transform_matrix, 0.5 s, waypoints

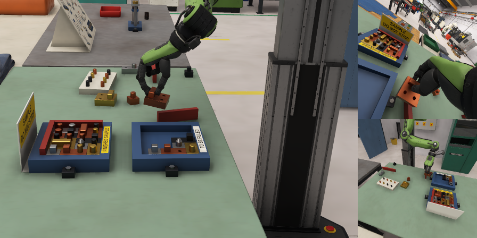R 369 -527 108, -2 -6 -100, -11 -99 6, 10, tips 16 34 125, 25 59 125, 6 59 125, -10 43 56. Base. Camera 1619 -453 558, -92 0 -39, -2 100 4
matrix: 0.994 -0.106 -0.018 0.369 -0.107 -0.992 -0.061 -0.527 -0.012 0.063 -0.998 0.108; gripper: 0.010; thumb: 0.016 0.034 0.125; index: 0.025 0.059 0.125; middle: 0.006 0.059 0.125; ring: -0.010 0.043 0.056
base: 0.000 0.000 0.000

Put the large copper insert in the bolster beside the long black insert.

matrix: 0.994 -0.107 -0.017 0.368 -0.107 -0.992 -0.062 -0.525 -0.010 0.063 -0.998 0.110; gripper: 0.000; thumb: 0.017 0.060 0.114; index: 0.022 0.048 0.121; middle: 0.005 0.046 0.118; ring: -0.010 0.042 0.056
base: 0.035 0.002 0.153
